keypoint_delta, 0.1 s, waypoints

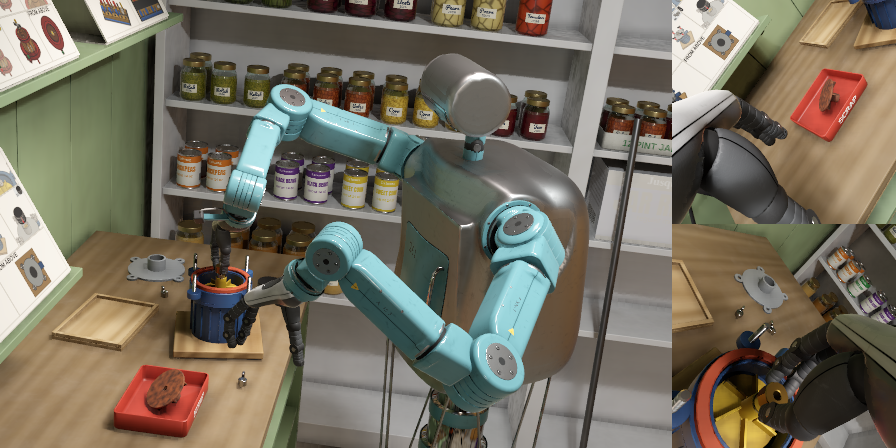R -163 731 1683, -1 100 0, -27 0 96, 16, tips 15 31 124, 25 62 125, 5 61 125. L -44 669 1237, 0 100 0, 89 0 -45, 95, tips 15 9 124, 21 -98 126, 4 -103 126. Base. Camera 1760, 3 35 94, 100 -9 0

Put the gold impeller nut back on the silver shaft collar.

R499500500495499513509499486t504525491i496486494m500489495 L499500501504500498496500502t500500500i500496498m499500500 B500501500
